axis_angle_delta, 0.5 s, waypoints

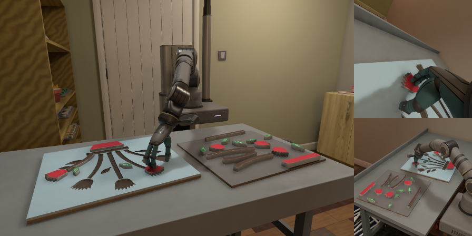R 600 -320 34, 1 -1 -100, 53 -85 2, 49, tips 12 9 105, 18 70 105, 3 71 105. Base. Camera 1215 -472 329, -92 31 -24, 33 95 -2

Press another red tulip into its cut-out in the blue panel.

position: 0.0 -0.1 1.4; rotation: 0.62 0.78 0.02 0.9; gripper: 4.9; thumb: 0.0 0.0 0.0; index: 0.0 0.0 0.0; middle: 0.0 0.0 0.0
base: 0.0 0.0 0.0
